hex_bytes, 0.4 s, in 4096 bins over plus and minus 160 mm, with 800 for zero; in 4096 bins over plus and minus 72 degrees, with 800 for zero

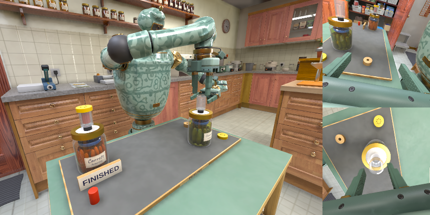R 151 102 560, 0 100 -1, 60 -1 -80, 50. L 219 195 822, -77 25 -58, -60 0 80, 110. Base. Camera 331, -1 28 96, 100 2 0

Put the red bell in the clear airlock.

51E82F82F8017F98888C6800800800800800800010800800800
